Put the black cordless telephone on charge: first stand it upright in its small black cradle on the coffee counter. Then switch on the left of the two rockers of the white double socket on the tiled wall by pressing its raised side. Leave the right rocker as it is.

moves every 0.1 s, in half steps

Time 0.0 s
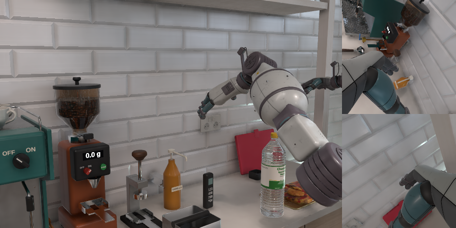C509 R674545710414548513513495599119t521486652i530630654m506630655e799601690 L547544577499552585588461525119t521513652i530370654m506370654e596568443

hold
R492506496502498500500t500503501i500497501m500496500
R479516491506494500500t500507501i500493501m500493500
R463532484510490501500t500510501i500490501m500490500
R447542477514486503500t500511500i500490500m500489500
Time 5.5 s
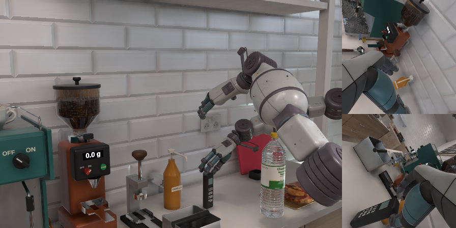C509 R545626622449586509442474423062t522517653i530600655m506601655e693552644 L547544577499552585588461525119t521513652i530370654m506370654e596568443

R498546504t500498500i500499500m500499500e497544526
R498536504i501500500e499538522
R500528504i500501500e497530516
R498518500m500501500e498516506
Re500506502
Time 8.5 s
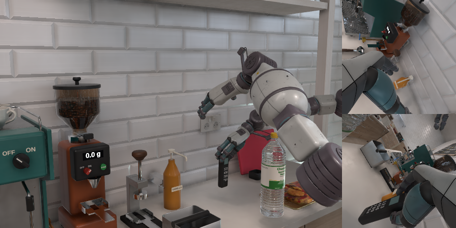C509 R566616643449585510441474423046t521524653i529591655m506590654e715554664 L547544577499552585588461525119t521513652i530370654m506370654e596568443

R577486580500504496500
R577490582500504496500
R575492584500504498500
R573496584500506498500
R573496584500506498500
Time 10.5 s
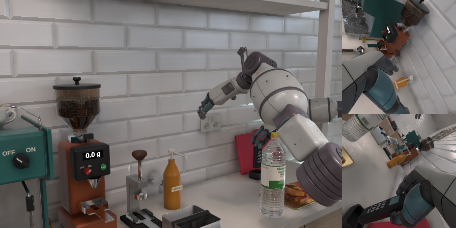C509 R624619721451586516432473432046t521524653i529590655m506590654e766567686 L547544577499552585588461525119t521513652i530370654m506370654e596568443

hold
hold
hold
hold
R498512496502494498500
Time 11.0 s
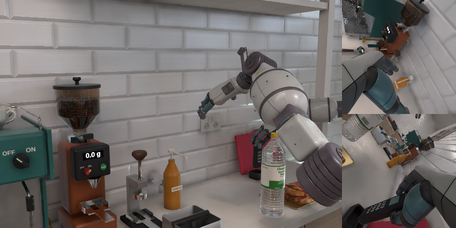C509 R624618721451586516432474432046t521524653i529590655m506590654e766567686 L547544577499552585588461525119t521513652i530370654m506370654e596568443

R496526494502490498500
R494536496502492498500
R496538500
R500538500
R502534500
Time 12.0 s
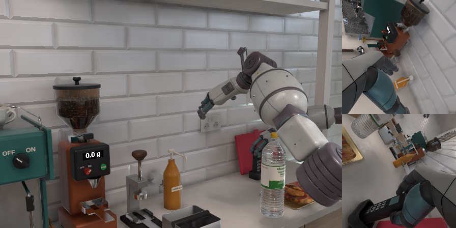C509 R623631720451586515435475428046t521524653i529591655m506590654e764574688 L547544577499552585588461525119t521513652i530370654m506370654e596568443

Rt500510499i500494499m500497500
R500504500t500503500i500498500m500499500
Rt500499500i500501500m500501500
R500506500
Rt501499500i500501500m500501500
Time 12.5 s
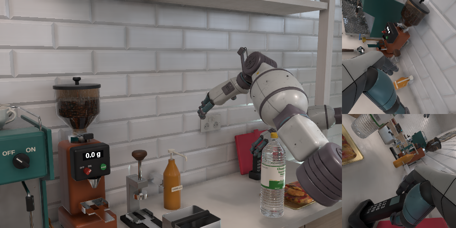C509 R623632720451586515435476428049t521522653i529592655m506591655e764574688 L547544577499552585588461525119t521513652i530370654m506370654e596568443

Ri500501500m500501500
Rt501497500i500503500m500503500
Rt500493500i500507500m500507500
Rt500491500i500509500m500510500
R500496500i500508500m500509500
R502484500m500505500
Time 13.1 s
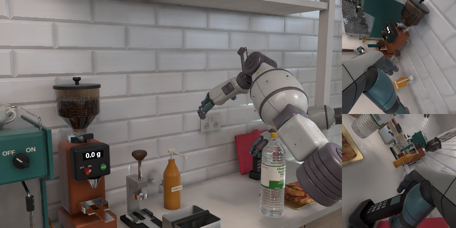C509 R623632720451586515435475428067t521514654i530601655m506602655e764574688 L547544577499552585588461525119t521513652i530370654m506370654e596568443

R504466500
R506450504
R506440506
R504444508500506502500
R498454508498512506500e516474493
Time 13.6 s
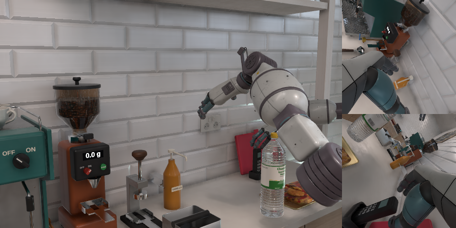C509 R624620721451586516434475429070t521512654i530603655m506603655e766569687 L547544577499552585588461525119t521513652i530370654m506370654e596568443

R490460507499522512500
R480460503499528516500
R470460496499532518500
R461462488501534518500
R453464479501536520500
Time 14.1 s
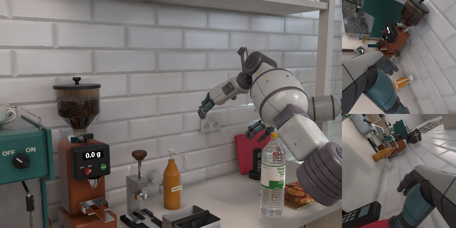C509 R618610722446580527422465447070t521512654i530603655m506603655e771562685 L547544577499552585588461525119t521513652i530370654m506370654e596567443

R444464473501536520500
R438466467501536520500
R434462460501536520500
R429460454503536520500
R423456452503534520500
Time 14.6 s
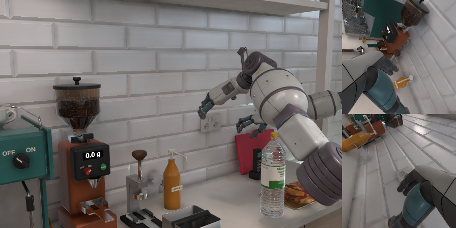C509 R602600715444570545417451473070t521512654i530603655m506603655e761544676 L547544577499552585588461525119t521513652i530370654m506370654e596567443

R421458452503534520500e411434441
R421462454503532518500e415460453
R428470464503528516500e424488470
R437474475503524514500e437508485
R451488491503518510500e452526501
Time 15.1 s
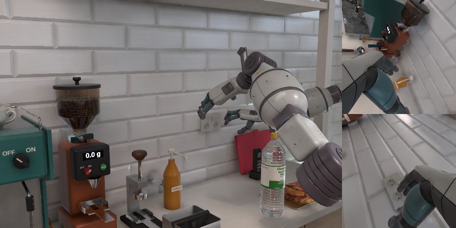C509 R584590705448561560421439494070t521512654i530603655m506603655e741536666 L547544576499552585588461525119t521513652i530370654m506370654e596567443

R464492500502512508500e466532510
R480498501500506504500e483526511
hold
R500500500
hold
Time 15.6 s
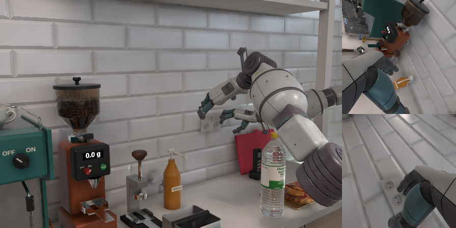C509 R579589705450559563422437498070t521512654i530603655m506603655e737540667 L547544577499552585588461525119t521513652i530370654m506370654e596568443

Ri500501500
Rt520508501i501512499m500505501
Rt553537492i503535492m500520501
Rt566566473i506558477m500552495
Rt545585451i507557469m501571478
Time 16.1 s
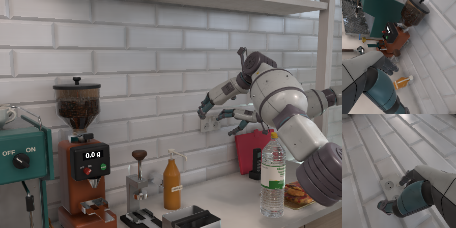C509 R579589706450559563423437498068t574545647i533639647m506628657e737540667 L547544577499552585588461525119t521513652i530370654m506370654e596568443

Rt495585444i505536474m501555476
Rt486551462m501526483
Rt484521486i501505495m500512489
Rt493502501i501497504m500495504
Rt493492512i502486514m500438525
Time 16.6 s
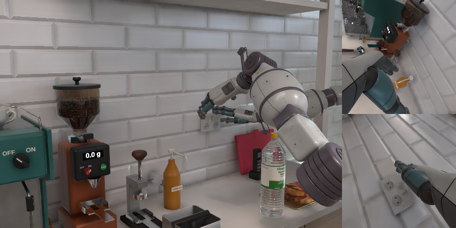C509 R579589706450559563423437498034t578625593i538676622m506684632e737540667 L547544577499552585588461525119t521513652i530370654m506370654e596568443

Rt486482520i502469524m501379500
Rt476476520i502467522m501384448
Rt474480514m500433430
Rt481491504i500489505
Rt492495500i500496502m500498486
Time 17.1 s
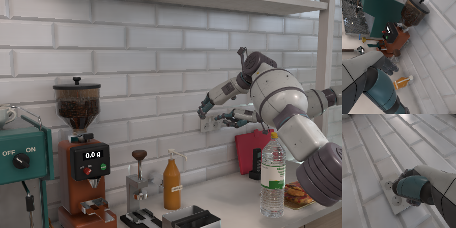C509 R579589706450559563423437498000t546599617i540638649m507549589e737540667 L547544577499552585588461525119t521513652i530370654m506370654e596568443

Rt499496502m500500492
Rt500496501m500501494
R494504506
R489510513e491524513
R485512517e491532517
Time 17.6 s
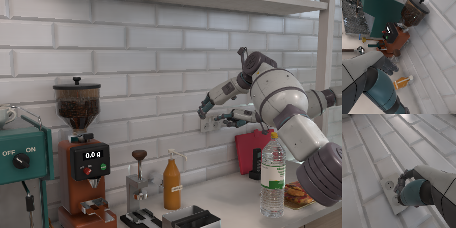C509 R578590706450559563423437498000t544596617i540637650m507550581e736542668 L547544576499552585588461525119t521513652i530370654m506370654e596568443

R485512521e493532516
R485512519
R487510519
R487510517
R487510517
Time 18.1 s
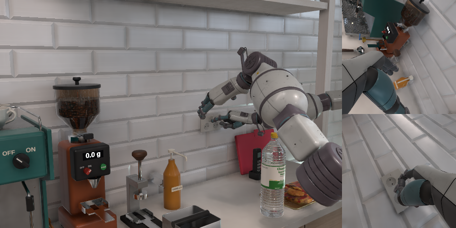C509 R574593712450559563422437498000t544595617i540636650m507550581e733548670 L547544577499552585588461525119t521513652i530370654m506370654e596568443

R487512515
R489508515
hold
R497506510
Ri498500500
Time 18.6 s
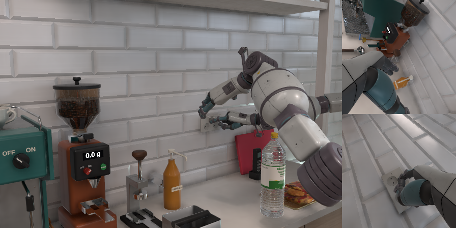C509 R573594713449558563423436496000t544595617i542636650m507550581e732552672 L547544576499552585589461525119t521513652i530370654m506370654e596568443

hold
R496502506i497501500
R504494496
R515482479i497501499e509462483
R526464459e521446479
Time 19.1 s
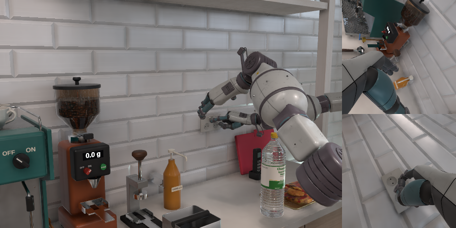C509 R574593712449559563423436497000t544595617i539636650m507550581e734549671 L547544577499552585588461525119t521513652i530370654m506370654e596568443

R533450444i501500500e533450484
R535438438e537456488
R533440440e536468494
R525444451e532476496
R518456461
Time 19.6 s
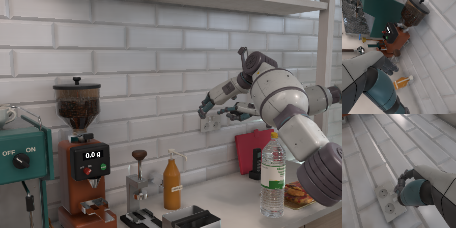C509 R582578697450559563423436498000t544595617i540637650m507550581e743540669 L547544576499552585589461525119t521513652i530370654m506370654e596567443

R512466469
R511470475e512488495
R507484486e508500502
hold
hold
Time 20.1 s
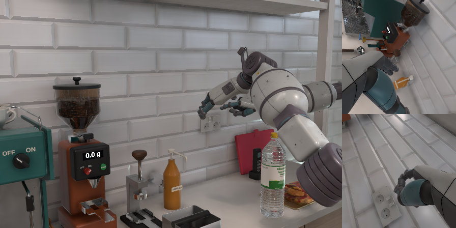C509 R584572692450559563423437498000t544595617i540637650m507550581e745537668 L547544576499552585589461525119t521513652i530370654m506370654e596568443

hold
hold
hold
R500498498
hold
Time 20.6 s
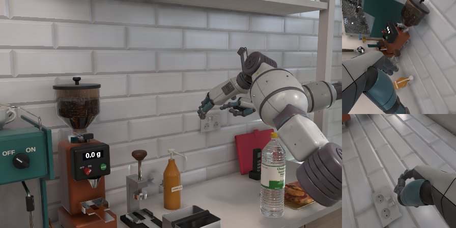C509 R584572692450559563423437498000t544595617i540637650m507550581e745537668 L547544576499552585588461525119t521513652i530370654m506370654e596568443

hold
R500500500
hold
hold
Rt500498502i500499500
Rt498482518i497498501m500498513
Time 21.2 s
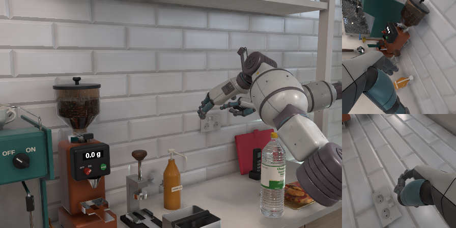C509 R584572692450559563423437498000t544595618i540636650m507550581e745537668 L547544577499552585588461525119t521513652i530370654m506370654e596568443

Rt492447537i494496503m500513549
Rt485415534i491492504m499552568
Rt484420518i493494503m499578555
Rt485444500i496497501m499565524
Rt490469494i499500500m499533503
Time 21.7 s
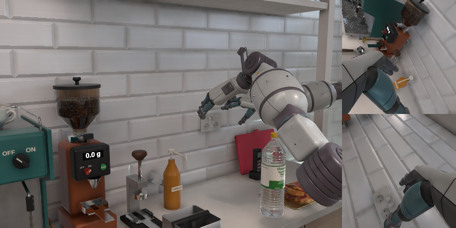C509 R584572692450559563423437498102t527501656i530630654m506618655e745537668 L547544577499552585588461525119t521513652i530370654m506370654e596568443

Rm499512499
Rt498493498
hold
Rm500501500
hold
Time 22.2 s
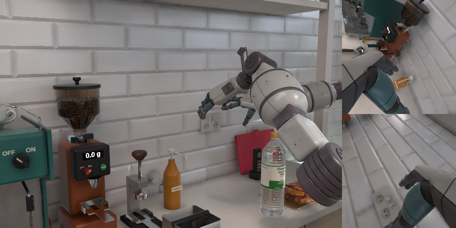C509 R584572692450559563423437498119t521486652i530627655m505630654e745537668 L547544577499552585588461525119t521513652i530370654m506370654e596568443

hold
hold
hold
hold
hold
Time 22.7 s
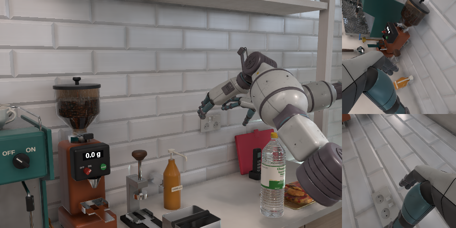C509 R584572692450559563423437498119t521486652i530627655m506630654e745537668 L547544577499552585588461525119t521513652i530370654m506370654e596568443

done
